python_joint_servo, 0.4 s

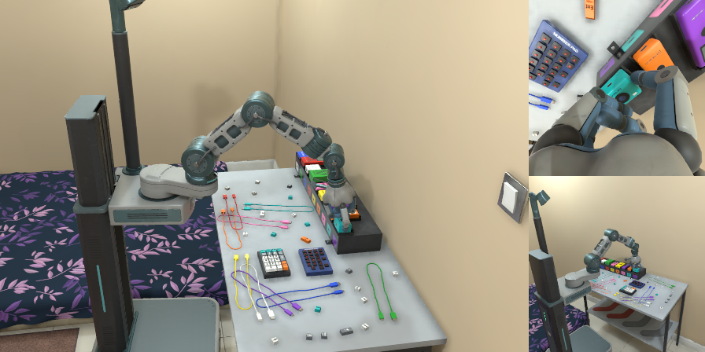R joints 23 -11 39 89 -5 41 -13, 697 -136 113, 20 3 -98, 98 9 20, 0, tips 0 21 129, 43 0 156, 0 -19 96, -34 0 156. Torso joints 585. Base. Camera 322 -1707 1115, 6 89 -46, 100 -6 2
arm.servo_j([0.394, -0.192, 0.679, 1.557, -0.096, 0.716, -0.226])
arm.gripper.move(0.000)
arm.move_thumb(0.000, 0.021, 0.129)
arm.move_index(0.043, 0.000, 0.156)
arm.move_middle(0.000, -0.019, 0.096)
arm.move_ring(-0.034, 0.000, 0.156)
torso.move(0.585)
base.move(0.000, 0.000, 0.000)

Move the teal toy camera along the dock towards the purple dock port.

arm.servo_j([0.389, -0.189, 0.699, 1.539, -0.095, 0.713, -0.224])
arm.move_thumb(0.000, 0.027, 0.122)
arm.move_index(0.039, 0.000, 0.156)
arm.move_middle(0.000, -0.023, 0.098)
arm.move_ring(-0.029, 0.000, 0.154)
